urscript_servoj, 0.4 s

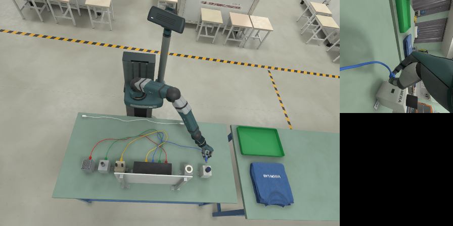R joints -51 55 84 -11 -52, 529 550 891, 62 1 -78, 0 100 1, 3, tips 16 33 124, 18 58 126, 7 46 62. Torso joints 660. Base. Camera 941 64 2248, -50 13 -85, 2 99 14
servoj([-0.8885, 0.9602, 1.4726, -0.1960, -0.9076])
rq_move(246)
set_thumb([0.016, 0.033, 0.124])
set_index([0.018, 0.058, 0.126])
set_middle([0.007, 0.046, 0.062])
set_torso([0.660])
set_base([0.000, 0.000, 0.0000])

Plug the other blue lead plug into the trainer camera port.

servoj([-0.8641, 0.9833, 1.4576, -0.2147, -0.9171])
rq_move(255)
set_thumb([0.018, 0.049, 0.119])
set_index([0.019, 0.043, 0.120])
set_middle([0.007, 0.045, 0.063])
set_base([0.000, 0.000, -0.0005])
